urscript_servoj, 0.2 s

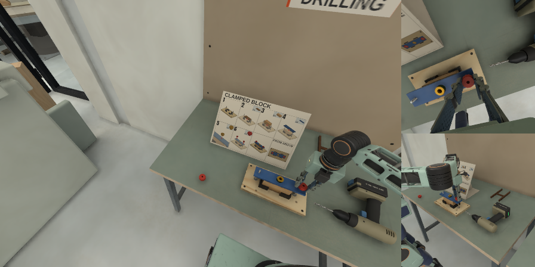R joints 70 85 84 119 -89 82 -124, 440 -86 113, 1 0 -100, -12 -99 0, 30. Torso joints 419. Base. Head 26 49. Camera -10 169 772, 59 29 -75, 43 -90 0
servoj([1.2225, 1.4910, 1.4645, 2.0792, -1.5538, 1.4326, -2.1715])
rq_move(200)
set_torso([0.419])
set_base([0.000, 0.000, 0.0000])
set_head([0.4493, 0.8494])

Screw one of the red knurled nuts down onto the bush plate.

servoj([1.2265, 1.4951, 1.4655, 2.0753, -1.5521, 1.4318, -1.6909])
rq_move(217)
set_base([0.000, 0.000, -0.0001])
